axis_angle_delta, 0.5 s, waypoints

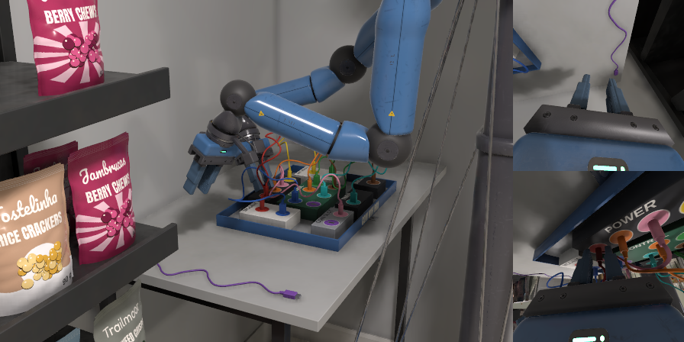R 474 13 864, -50 29 -82, -50 -87 0, 25. L 469 335 969, 41 13 -90, 24 94 24, 32. Base. Camera -293 1459 1468, 45 -83 -33, -88 -48 -1

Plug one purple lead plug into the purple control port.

right position: 6.4 -2.7 8.0; rotation: -0.28 0.09 -0.95 9.2
left position: 2.2 1.1 -1.8; rotation: -0.64 -0.12 0.76 28.6; gripper: 3.5
base: 0.0 0.0 0.0
